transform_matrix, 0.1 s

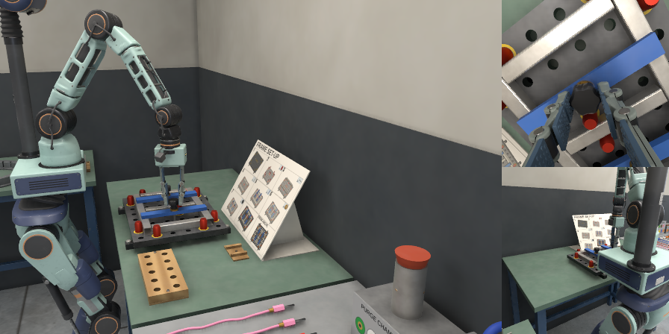R 373 -219 918, 0 0 -100, -95 32 0, 34. Base. Camera 144 -1626 1454, 32 90 -29, 94 -34 -1
matrix: -0.320 -0.948 0.000 0.373 -0.948 0.320 0.001 -0.219 -0.001 0.000 -1.000 0.918; gripper: 0.034
base: 0.000 0.000 0.000

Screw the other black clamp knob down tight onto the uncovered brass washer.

matrix: -0.733 -0.680 0.000 0.374 -0.680 0.733 -0.004 -0.219 0.002 -0.003 -1.000 0.919; gripper: 0.000
